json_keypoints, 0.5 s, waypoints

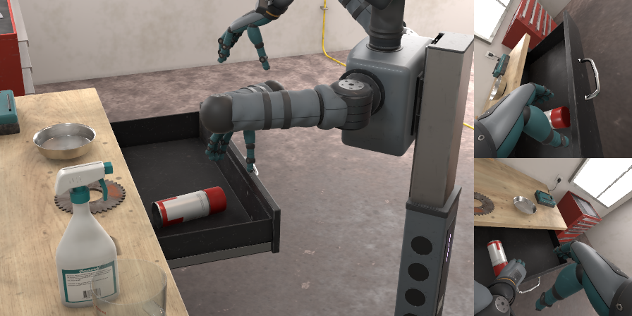R 380 45 374, 0 0 -100, 100 0 0, 96, tips 15 -12 123, 21 106 124, 4 106 125, -13 107 122, -28 104 102. L 376 102 133, 1 21 -98, -96 28 5, 89, tips 15 5 124, 21 -99 126, 4 -99 126, -13 -99 121, -28 -99 105. Camera -418 1624 1041, 41 -79 -46, -89 -46 0
{"right": {"points": [380.0, 45.2, 493.6, 321.8, 45.0, 373.7, 437.8, 45.0, 373.5], "thumb": [14.9, -12.0, 123.1], "index": [21.1, 105.6, 124.2], "middle": [3.9, 106.3, 125.3], "ring": [-12.6, 106.7, 121.6], "little": [-28.2, 104.3, 102.2]}, "left": {"points": [374.9, 76.0, 249.9, 323.6, 116.7, 135.5, 428.1, 86.6, 129.8], "thumb": [15.1, 5.2, 124.2], "index": [21.1, -98.6, 125.7], "middle": [3.7, -98.9, 125.6], "ring": [-12.6, -99.0, 121.5], "little": [-27.7, -98.6, 105.4]}}

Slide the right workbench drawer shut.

{"right": {"points": [379.7, 44.9, 493.5, 321.6, 44.8, 373.6, 437.6, 44.9, 373.5]}, "left": {"points": [295.4, 23.0, 255.2, 225.3, 25.9, 143.6, 333.0, 32.1, 129.2], "thumb": [15.2, 6.0, 124.2], "middle": [3.7, -98.8, 125.6], "ring": [-12.7, -99.2, 122.0], "little": [-27.6, -99.1, 105.1]}}
